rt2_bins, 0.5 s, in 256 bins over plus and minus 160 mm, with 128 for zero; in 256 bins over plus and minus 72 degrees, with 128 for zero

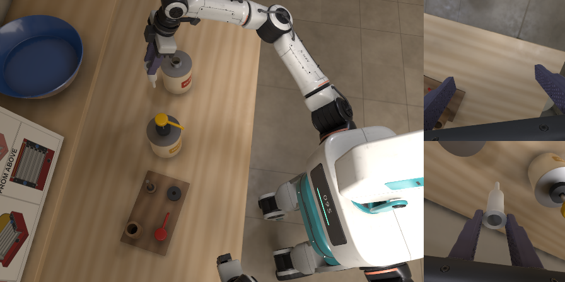R 537 -526 295, 34 3 -94, -7 100 0, 37. L 431 152 288, 0 0 -100, -8 100 0, 128. Base. Camera 510 95 1217, -11 -34 -93, -98 20 5

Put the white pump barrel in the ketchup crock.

0 69 63 137 127 128 122 255 128 128 128 128 128 128 0 128 128 128
